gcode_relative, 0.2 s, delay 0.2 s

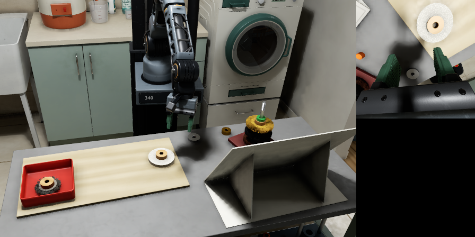R 553 36 135, 24 -8 -97, -32 -95 0, 60. Camera 1489 -114 814, -82 12 -57, 12 99 4

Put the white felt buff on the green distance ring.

G91 G1 X8.1 Y-22.1 Z-28.3 A2.1 B5.1 C-1.3 S59.6
